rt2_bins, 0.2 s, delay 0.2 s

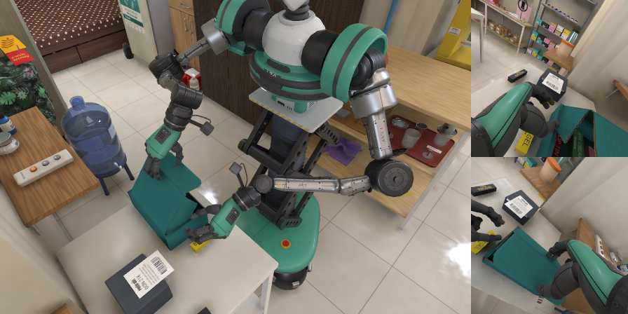R 489 -54 179, -6 -11 -99, 100 -1 -5, 58, tips 15 10 124, 24 84 125, 6 84 125, -10 40 66, -22 39 60. L 532 95 99, 51 -72 -47, -81 -59 4, 31, tips 15 -24 125, 24 -70 125, 6 -69 126, -10 -40 66, -21 -39 60. Base. Camera 755 507 811, -48 -51 -71, -71 70 -2

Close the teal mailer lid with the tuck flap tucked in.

0 128 128 128 128 128 128 102 129 128 128 128 128 128 128 128 128 128 128 128 128 128 128 129 122 121 130 127 126 174 128 128 128 128 128 128 128 128 128 128 128 128 128 128 128 128 128 128
